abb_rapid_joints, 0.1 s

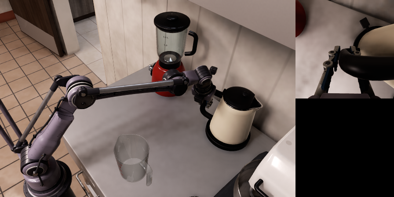R joints 19 39 99 15 71 -40, 642 -160 1019, 39 13 -91, 31 -95 0, 24. Camera 26 -562 1752, 44 55 -71, 78 -63 -1
MoveAbsJ [19.1,39.2,99.4,15.4,70.9,-39.8], vmax, fine, tool0;
g_MoveTo 23.8;

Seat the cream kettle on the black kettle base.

MoveAbsJ [18.7,38.0,100.3,13.7,69.4,-39.6], vmax, fine, tool0;
g_MoveTo 0.0;
